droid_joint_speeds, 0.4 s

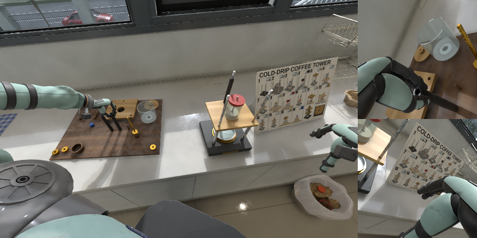R joints 64 84 -44 143 95 -99 107, 398 -225 1054, 0 0 -100, 100 0 0, 81, tips 13 -10 103, 18 89 104, 3 90 105. L joints 56 112 -88 109 116 -15 -11, 391 502 912, 0 0 -100, -98 18 0, 7, tips 13 -30 105, 20 -49 106, 5 -50 105. Torso joints 261. Base. Head 22 45. Camera 122 32 1384, 58 27 -77, 37 -93 -4

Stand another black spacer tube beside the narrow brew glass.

[0.00, 0.00, 0.00, 0.00, 0.00, 0.00, 0.00, 0.00, 0.000, 0.000, 0.000, 0.000, 0.000, 0.000, 0.000, 0.000, 0.000, 0.10, 0.19, 0.23, 0.14, 0.00, -0.35, 0.31, 1.00, 0.000, 0.000, 0.000, 0.000, 0.000, 0.000, 0.000, 0.000, 0.000, 0.000, 0.000, 0.000, 0.000, 0.00, 0.00]
